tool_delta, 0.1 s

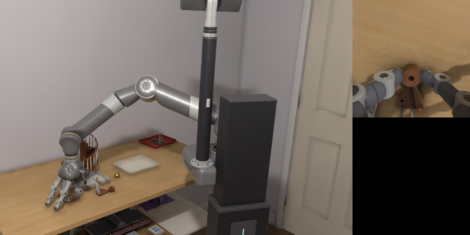R -434 848 1545, 0 100 0, -57 0 -82, 21, tips 0 -23 175, 30 115 165, 0 21 178, -30 113 166. Base. Camera 873, 1 29 96, 100 -4 0

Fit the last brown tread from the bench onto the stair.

R500500482500500500485t500522491i500494503m500465483r500492505 B500500500
